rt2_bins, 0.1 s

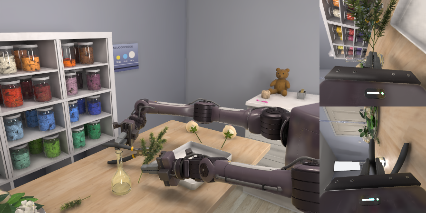R 581 -548 99, 68 71 -17, -3 -20 -98, 17. L 532 -370 69, 62 -75 -23, -25 9 -96, 2. Camera 812 386 532, -39 -88 -28, -91 42 -2

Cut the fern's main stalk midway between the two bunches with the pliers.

0 128 128 128 128 128 128 235 132 124 127 128 128 128 255
